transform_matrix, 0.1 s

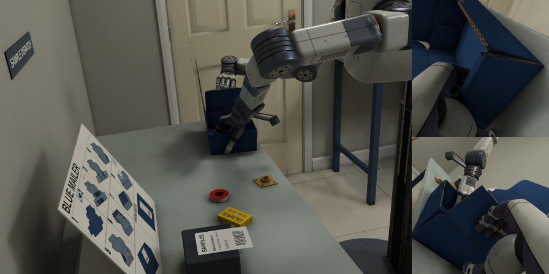R 515 -306 890, 21 61 -76, -8 79 61, 46, tips 15 16 124, 21 78 125, 4 77 125, -12 78 122, -27 80 109. L 530 -25 820, 46 4 -89, -5 100 2, 58, tips 15 -11 125, 21 -84 125, 4 -83 125, -13 -83 122, -27 -86 109. Base. Camera 513 1348 1440, 6 -92 -39, -100 -2 -9
right matrix: -0.974 -0.078 0.213 0.515 0.070 0.789 0.610 -0.306 -0.215 0.609 -0.763 0.890; gripper: 0.046; thumb: 0.015 0.016 0.124; index: 0.021 0.078 0.125; middle: 0.004 0.077 0.125; ring: -0.012 0.078 0.122; little: -0.027 0.080 0.109
left matrix: -0.887 -0.051 0.458 0.530 -0.037 0.999 0.039 -0.025 -0.460 0.018 -0.888 0.820; gripper: 0.058; thumb: 0.015 -0.011 0.125; index: 0.021 -0.084 0.125; middle: 0.004 -0.083 0.125; ring: -0.013 -0.083 0.122; little: -0.027 -0.086 0.109
base: 0.000 0.000 0.000

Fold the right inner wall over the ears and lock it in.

right matrix: -0.964 -0.171 0.203 0.518 0.009 0.745 0.667 -0.277 -0.265 0.645 -0.717 0.899; gripper: 0.047; little: -0.027 0.081 0.109
left matrix: -0.892 -0.049 0.450 0.529 -0.022 0.998 0.064 -0.022 -0.452 0.047 -0.891 0.809; gripper: 0.056; thumb: 0.014 -0.011 0.125; index: 0.025 -0.080 0.125; ring: -0.013 -0.084 0.122; little: -0.028 -0.085 0.109
